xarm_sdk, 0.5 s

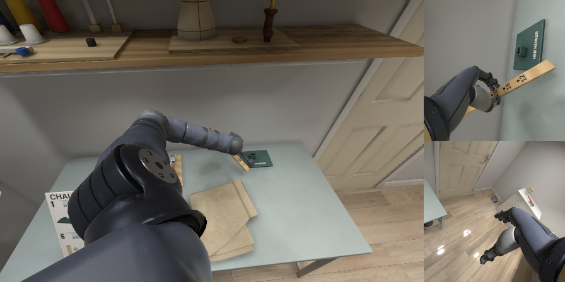R 494 -362 1431, 0 0 -100, 100 0 0, 96, tips 15 -12 123, 21 106 124, 4 106 125, -13 107 122, -28 104 102. L 506 540 891, -10 48 -87, -95 -32 -6, 18, tips 14 -30 124, 24 -62 125, 7 -63 125, -10 -41 57, -22 -41 52. Base. Head 57 45. Camera 95 68 1561, 38 60 -70, 84 -54 0
right.set_servo_cartesian([494.2, -361.9, 1431.3, -180.0, 0.0, 90.0])
right.set_gripper_position(850)
right.move_thumb(14.9, -12.0, 123.1)
right.move_index(21.1, 105.7, 124.2)
right.move_middle(3.9, 106.3, 125.3)
right.move_ring(-12.6, 106.7, 121.6)
right.move_little(-28.2, 104.4, 102.2)
left.set_servo_cartesian([505.8, 539.8, 891.2, -175.8, 29.1, -69.2])
left.set_gripper_position(157)
left.move_thumb(13.8, -30.2, 123.7)
left.move_index(24.5, -62.5, 125.4)
left.move_middle(7.3, -63.4, 125.1)
left.move_ring(-10.0, -41.1, 57.2)
left.move_little(-21.7, -41.3, 51.6)
base.move(0.0, 0.0, 0.0)
head.move(57.3, 44.7)

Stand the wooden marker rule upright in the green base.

right.set_servo_cartesian([493.5, -361.5, 1431.8, -180.0, 0.0, 90.0])
left.set_servo_cartesian([568.6, 512.0, 950.3, -160.1, 51.8, -74.3])
left.set_gripper_position(28)
left.move_thumb(19.0, -62.2, 109.7)
left.move_index(20.8, -45.7, 118.4)
left.move_middle(5.3, -46.4, 117.1)
left.move_ring(-10.0, -42.9, 55.9)
left.move_little(-21.5, -41.8, 51.0)
base.move(0.1, 0.0, 0.0)
head.move(57.2, 44.7)
